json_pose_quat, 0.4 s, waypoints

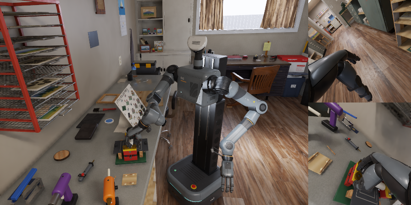R 633 67 869, 1 0 -100, 78 -62 1, 31, tips 17 23 124, 26 71 124, 6 71 125, -13 40 66. L 241 435 634, 0 -1 -100, -71 -70 1, 96, tips 17 13 122, 29 -106 123, 6 -107 125, -18 -107 121. Base. Camera 1056 925 1568, -51 -76 -41, -82 57 -4
{"right": {"position": [0.633, 0.067, 0.869], "rotation": [0.001, 0.900, 0.435, 0.004], "gripper": 0.031, "thumb": [0.017, 0.023, 0.124], "index": [0.026, 0.071, 0.124], "middle": [0.006, 0.071, 0.125], "ring": [-0.013, 0.040, 0.066]}, "left": {"position": [0.241, 0.435, 0.634], "rotation": [0.003, 0.923, -0.385, 0.000], "gripper": 0.096, "thumb": [0.017, 0.013, 0.122], "index": [0.029, -0.106, 0.123], "middle": [0.006, -0.107, 0.125], "ring": [-0.018, -0.107, 0.121]}, "base": [0.000, 0.000, 0.000]}

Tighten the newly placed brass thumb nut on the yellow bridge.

{"right": {"position": [0.631, 0.067, 0.868], "rotation": [0.000, 0.675, 0.738, 0.002], "thumb": [0.017, 0.022, 0.124], "index": [0.025, 0.071, 0.124], "middle": [0.006, 0.072, 0.125], "ring": [-0.013, 0.041, 0.067]}, "left": {"rotation": [0.002, 0.923, -0.385, 0.000]}}
